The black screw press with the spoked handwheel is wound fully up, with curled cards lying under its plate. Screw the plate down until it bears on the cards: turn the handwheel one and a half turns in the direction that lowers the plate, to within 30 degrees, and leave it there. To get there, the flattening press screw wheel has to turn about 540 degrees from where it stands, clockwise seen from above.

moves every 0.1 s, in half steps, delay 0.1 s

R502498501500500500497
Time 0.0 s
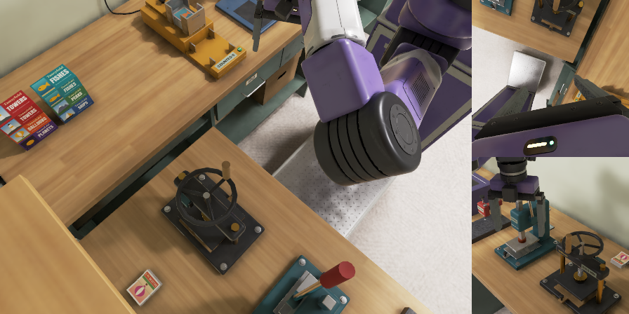C564 R527639383497600505402496519110e541590298

R495502492497500501500
R485510477493502502489
R470524456489504502500
R453536437481504504492
R448542424477504504500e515514482
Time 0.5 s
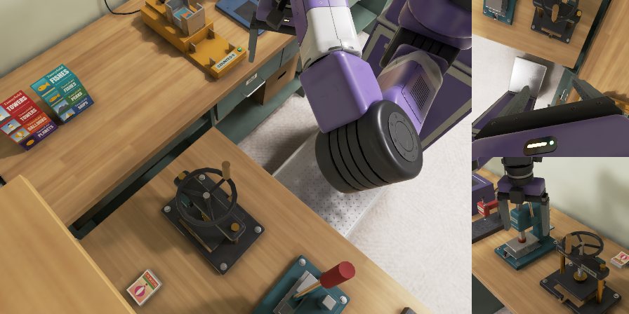C564 R520644374496600496402497521091e542594295

R447546422477506504492e528492483
R447548422476506506500e525492486
R448548422476506506493
R450550425476506506500
R450552425478506507492
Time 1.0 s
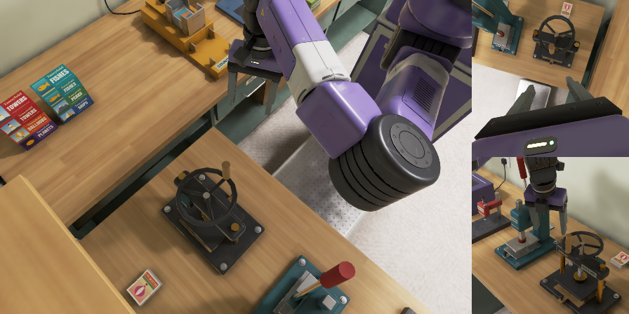C564 R507657354492597478404498526076e547595292

R454556429478506507500e508498497
R461560434476506506500e503484503
R471552448481506505500e499496502
R484536470488504504500
R494518487
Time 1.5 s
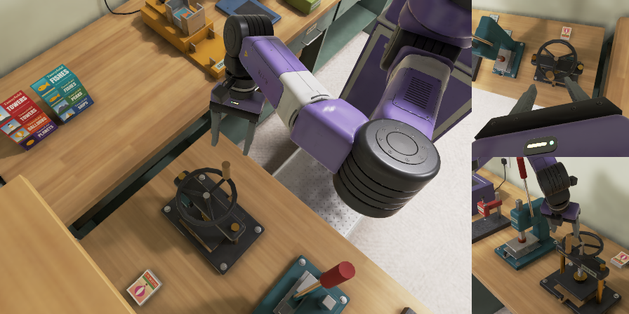C564 R496673336487591460405500532068e547597291

R499506497497500501497
R500500500499500502497
hold
hold
hold
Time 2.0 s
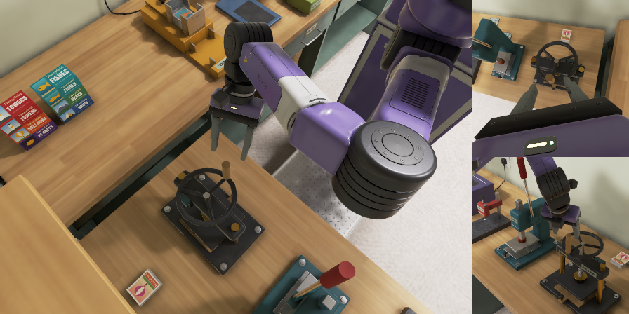C564 R496674335486590459405500532065e547597291

hold
hold
R501496503
hold
R501496503
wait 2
R500502500500500500489
R497522490
R495544479500500500480
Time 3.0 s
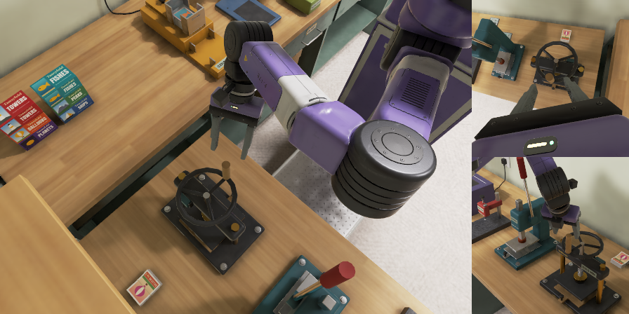C564 R496675335486590459405500532065e547598291

R492558471
R492562471500500500495
R492554476
R495540481
R497520490
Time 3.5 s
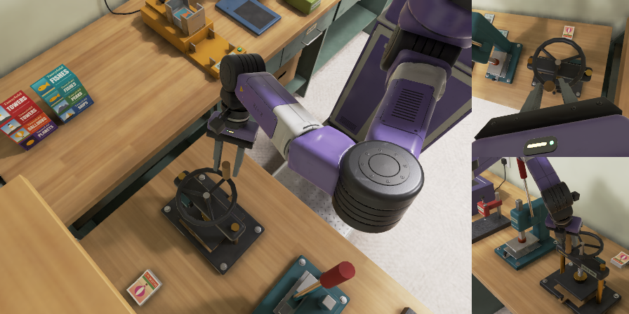C564 R494690329486590459405500532040e548606288

R501506498
hold
R502496501500500500479
hold
hold
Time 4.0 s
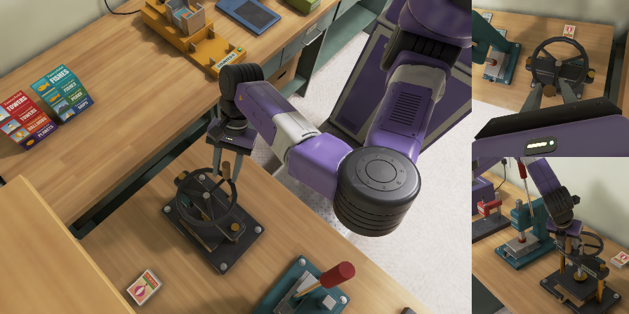C564 R493693327486590459405500532034e549608287

hold
R501498503500502500495
hold
R501498503500500500500
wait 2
R508498495500498500500
R520498482500494500500
R532498456500486500500
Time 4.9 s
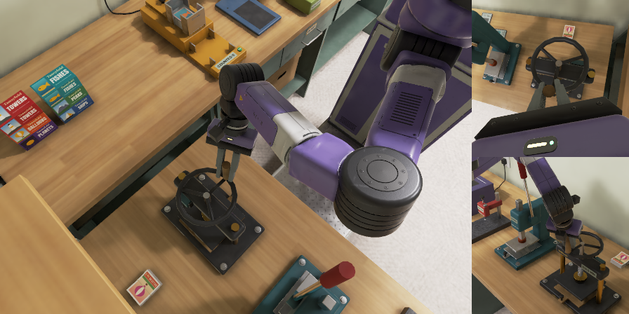C564 R494693327486590459405500532022e549608287

R536498435500478500500
R524498421500476500500e557502475
R506498417497480501500e546504481
R486496420496484500500e525502490
R469496424496488500500
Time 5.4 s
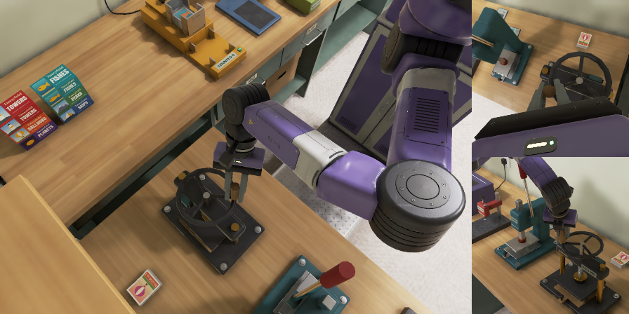C564 R499693308493590457401500516022e563607281

R450496436496492500500
R434496449493496502507
R423496471493502502505
R417496492494506500500
R417496511496510500507
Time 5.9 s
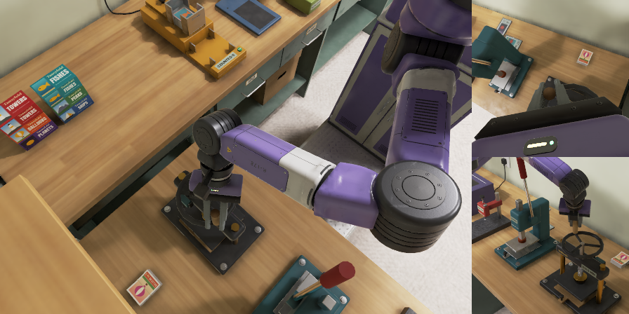C564 R485692294494588454401500512022e559608282

R421496527496512500505
R429496546496514500500
R440496562496516500500
R454496575497516501500
R471496581498514499500
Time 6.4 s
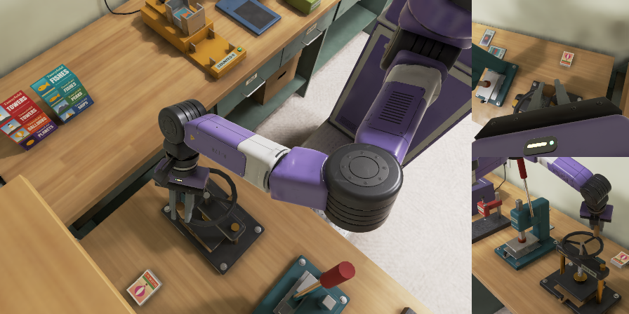C564 R465692302488587452403500524022e543610290

R490496586500514500500e467504524
R510496585503514499500e476506519
R529498580503512499500
R547498572503510499500
R565498555505506498500
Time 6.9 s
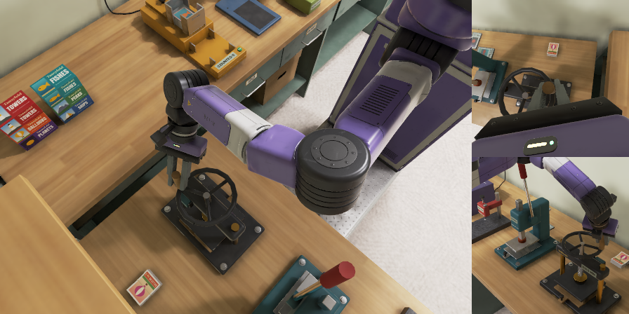C564 R465692325481587455408500538022e535610297

R577498538505502498500
R586498516505496498500
R589498496505492498500
R585498473505488498500
R579498457505482498500e563502458
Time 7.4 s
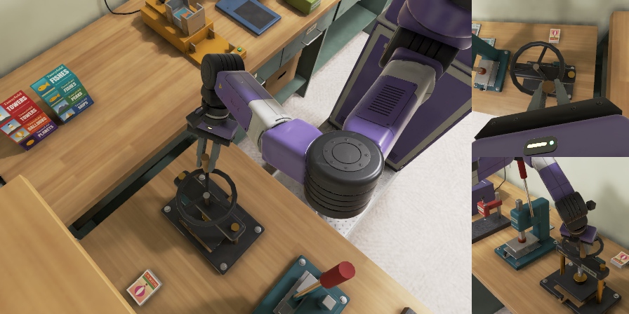C564 R485692333482589459408500539022e543608291

R568498440503478499500
R555498429503476499500
R539498421500476500507
R521498418500478500505
R502498417497480501500
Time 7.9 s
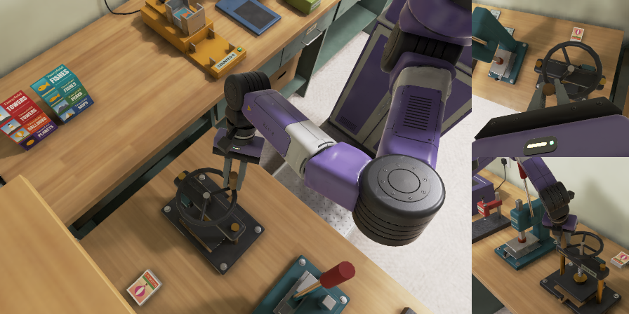C564 R499692319490590458403500524022e557608283

R486498420496482500500
R467498425494486500500
R450498436494492500500
R434498453494498500507
R423498472493502502505e456514515
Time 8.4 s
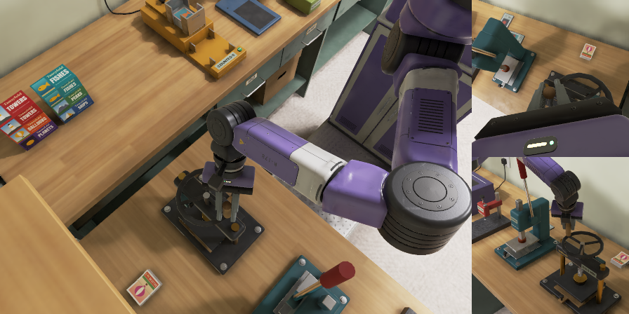C564 R491692297495589455401500511022e561607282

R417496494494506500500
R416496513494510500500
R426496530496512500507
R443496536496510500500
R462496532496508500505
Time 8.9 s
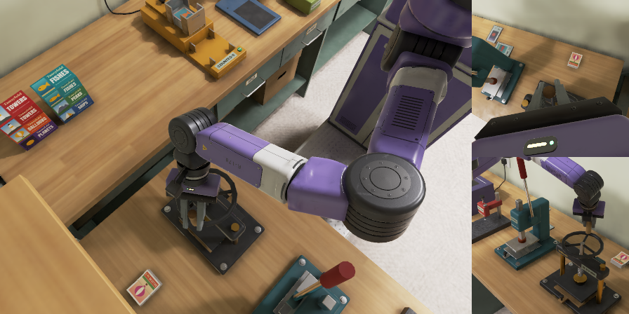C564 R473692295491588453402500518022e550610286

R479496526
R492498516498502499500
hold
R499498508
R499498508500500500500
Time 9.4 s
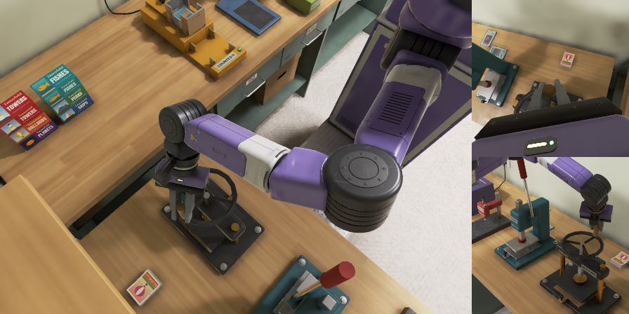C564 R467692300489587452402500522022e544610289

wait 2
R500496504500500500524
R500492504500500500537
R503480510
R506464517500500500537
R508446524
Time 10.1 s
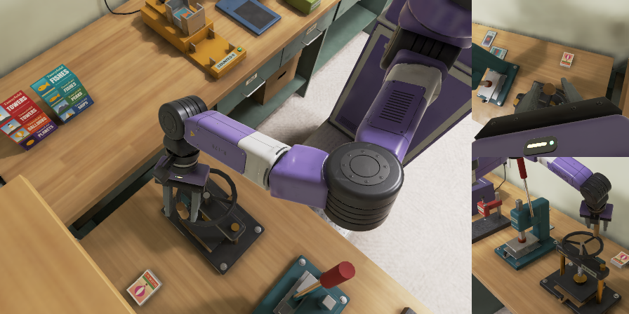C564 R467689302489587452402500522067e545608290

R508432529500500500509
R507424531
R506424528501500498508
R506424524
R507426522498500499504e502466511
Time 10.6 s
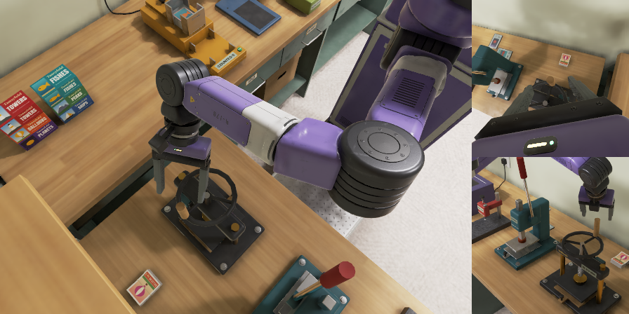C564 R469669309489587452403500522084e545596293

R504442517
R503462510
R502480505
hold
hold
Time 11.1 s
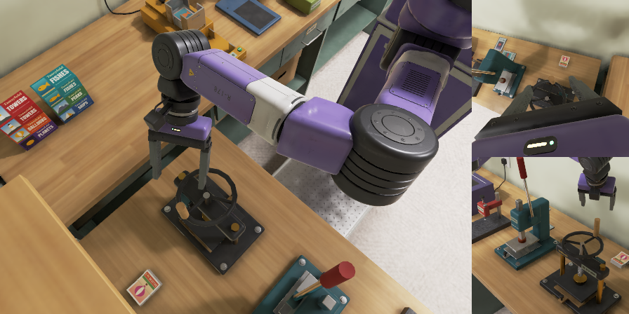C564 R470660311489587452403500522088e546592294

hold
hold
hold
hold
hold
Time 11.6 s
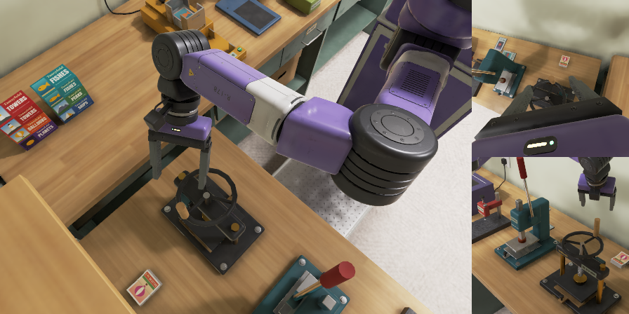C564 R470660311489587452403500522088e545592294

hold
hold
hold
hold
hold
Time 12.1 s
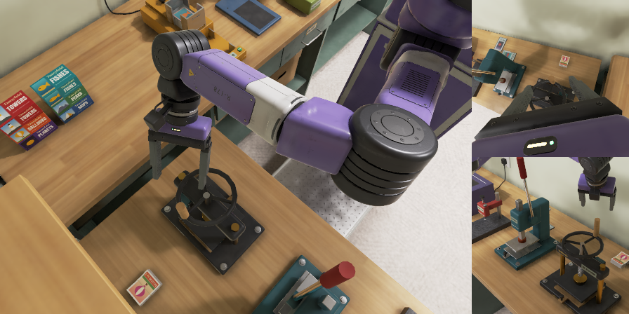C564 R470660311489587452403500522088e545592294

done
